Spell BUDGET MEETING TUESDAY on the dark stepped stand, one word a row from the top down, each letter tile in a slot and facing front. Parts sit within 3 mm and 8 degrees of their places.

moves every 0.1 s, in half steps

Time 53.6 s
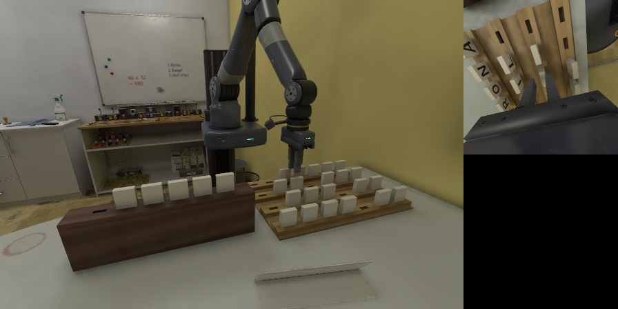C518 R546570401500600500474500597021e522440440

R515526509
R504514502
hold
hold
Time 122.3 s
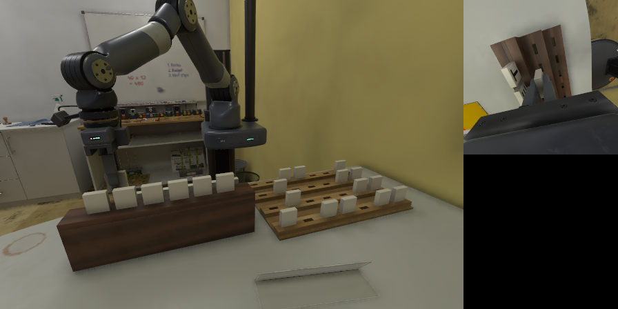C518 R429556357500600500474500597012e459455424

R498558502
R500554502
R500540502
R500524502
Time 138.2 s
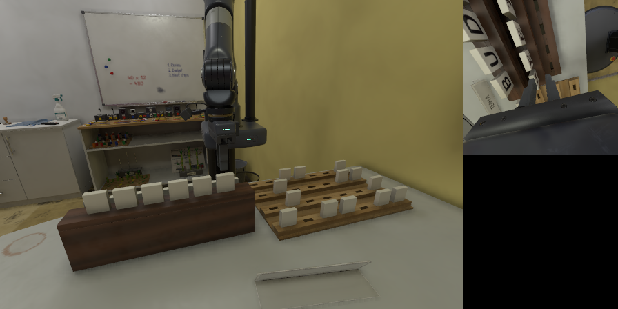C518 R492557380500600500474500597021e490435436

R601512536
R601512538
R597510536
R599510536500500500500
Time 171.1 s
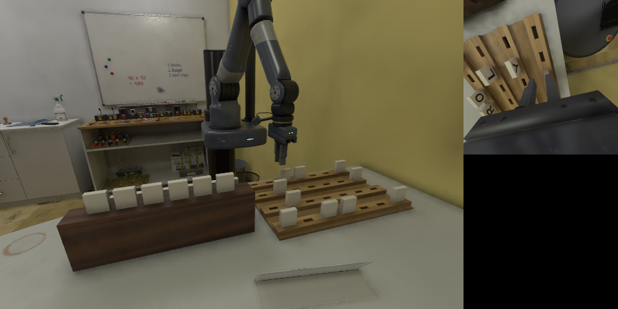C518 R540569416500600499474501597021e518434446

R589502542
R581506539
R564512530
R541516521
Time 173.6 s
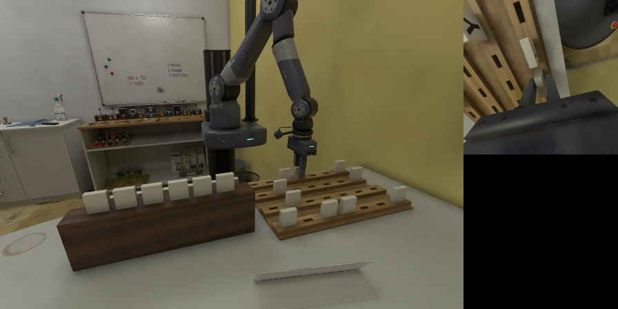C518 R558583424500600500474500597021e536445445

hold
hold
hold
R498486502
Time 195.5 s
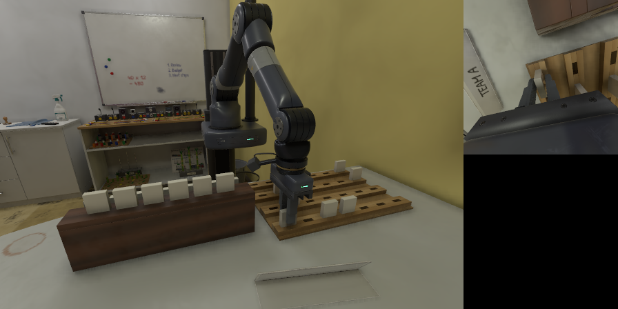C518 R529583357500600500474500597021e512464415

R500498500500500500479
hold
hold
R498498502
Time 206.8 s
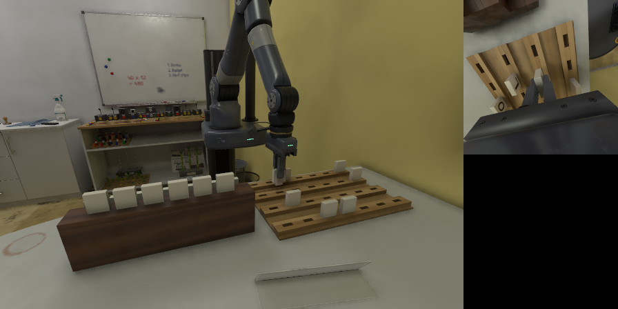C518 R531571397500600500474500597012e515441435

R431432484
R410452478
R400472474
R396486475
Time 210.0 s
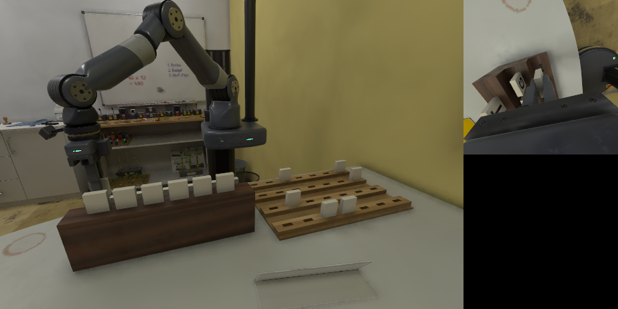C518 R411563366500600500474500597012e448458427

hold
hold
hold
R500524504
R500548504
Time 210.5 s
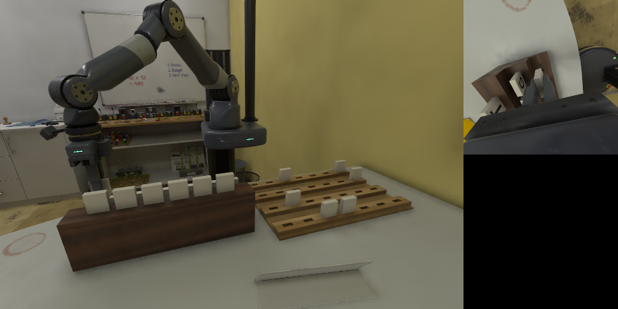C518 R412565366500600500474500597012e448459426

R500558502
R500552502
R500538502
R500524502
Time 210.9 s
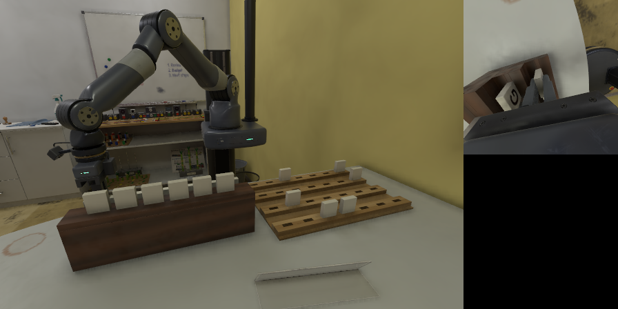C518 R411576366500600500474500597012e446466423

R500516502
R500516502
hold
R500500502
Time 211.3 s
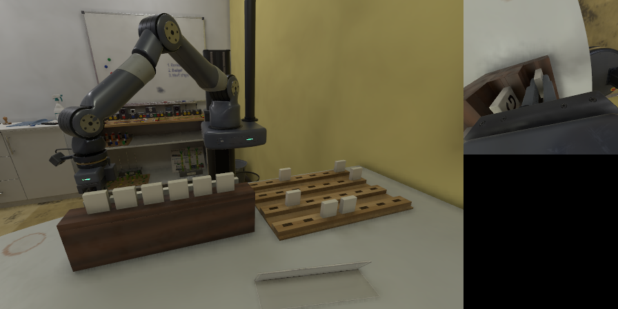C518 R411579366500600500474500597012e446468422

R502500502
hold
R502500502500500500510
R500500502500500500509
hold
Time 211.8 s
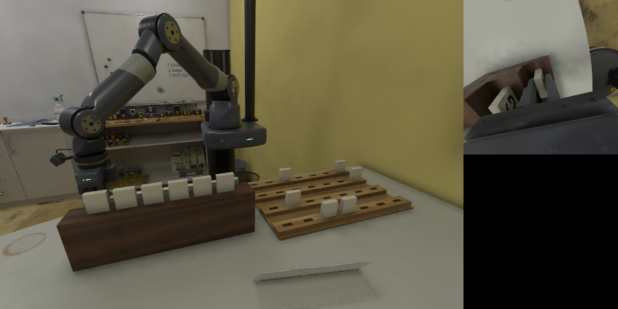C518 R411580366500600500474500597021e446468422

hold
R502494502
R502476500
R500454500
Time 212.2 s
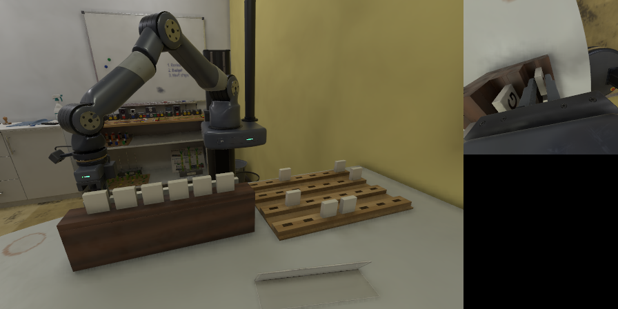C518 R411576366500600500474500597021e446466423

R500430504
R499414510
R493410522
R489414539
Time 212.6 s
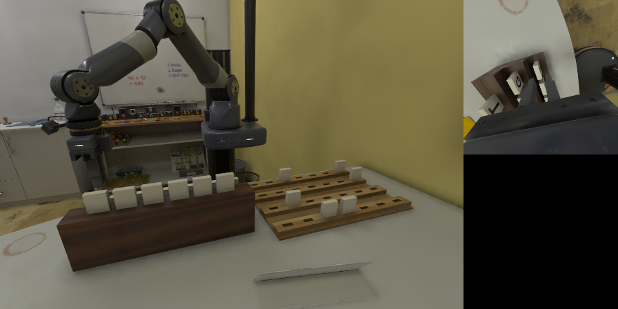C518 R410558370500600500474500597021e449456429

R486424557
R483432571
R481446575
R484460567
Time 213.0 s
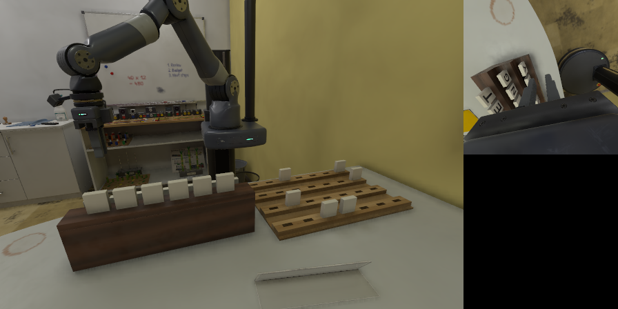C518 R407545384500600500474500597021e450443440

R487474551
R492484535
R497492518
hold
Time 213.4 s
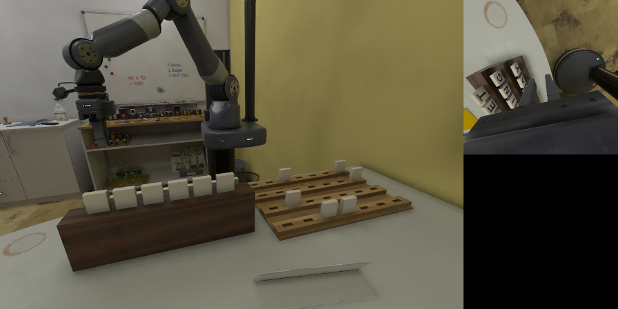C518 R405542391500600500474500597021e451439446

hold
hold
R500498500
hold
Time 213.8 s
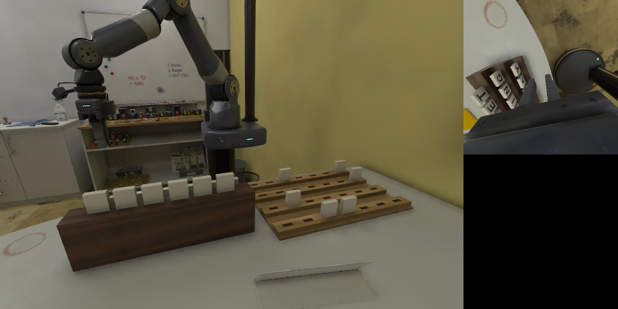C518 R405542391500600500474500597021e451439446

hold
hold
hold
hold
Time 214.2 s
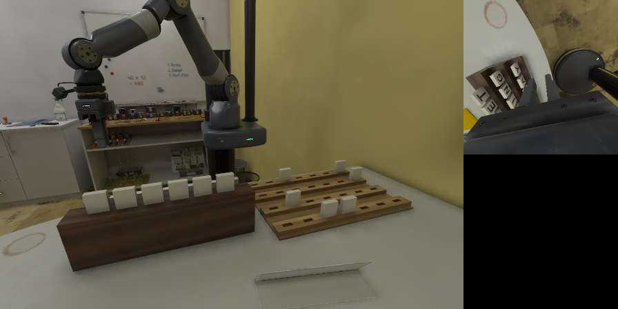C518 R405542391500600500474500597021e451439446

done
